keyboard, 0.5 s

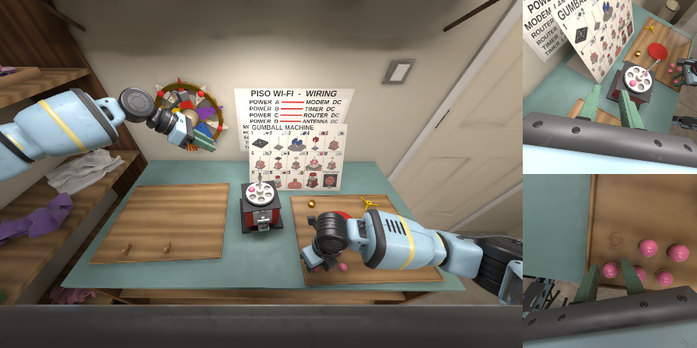R 173 602 198, 1 100 -4, 91 1 41, 35. L -165 323 469, 67 70 24, 34 0 -94, 30. Base. Head 0 44. Camera 628, 0 70 72, 100 0 0

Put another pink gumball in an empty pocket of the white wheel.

R> a1 f3 x17
